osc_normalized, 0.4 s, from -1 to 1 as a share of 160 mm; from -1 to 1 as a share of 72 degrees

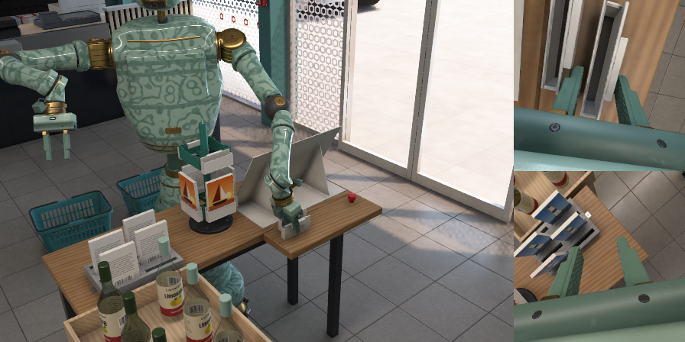R 520 -315 1145, 48 0 -88, 0 -100 0, 40. L 481 385 795, -14 24 -96, 86 50 0, 37. Base. Camera 1939 118 1772, -89 9 -46, 12 99 -3

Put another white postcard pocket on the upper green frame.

[0.000, 0.000, 0.000, 0.000, 0.000, 0.000, 0.26, -0.006, 0.001, -0.036, 0.000, 0.000, 0.000, 0.32, 0.000, 0.000, 0.000]
